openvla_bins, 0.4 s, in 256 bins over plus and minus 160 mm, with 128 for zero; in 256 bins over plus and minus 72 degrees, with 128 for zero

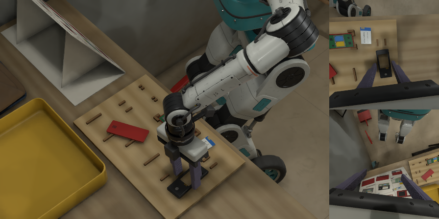R -155 -444 1549, 3 61 79, 24 76 -60, 128. L 58 173 1414, 11 67 73, 69 48 -54, 55. Camera 2041, -3 -61 -79

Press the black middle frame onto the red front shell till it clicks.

128 128 128 128 128 128 255 129 130 130 128 128 128 110
